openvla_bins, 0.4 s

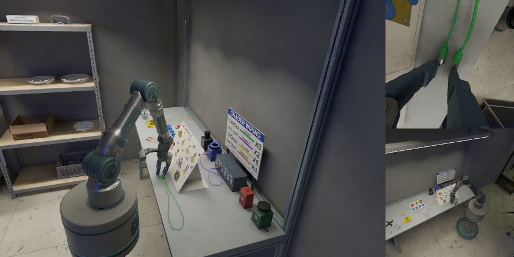R -218 287 1569, -22 89 40, -91 -3 -42, 26. Base. Camera 957, 3 -90 -43

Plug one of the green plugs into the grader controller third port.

131 131 121 128 128 128 75 128 128 128
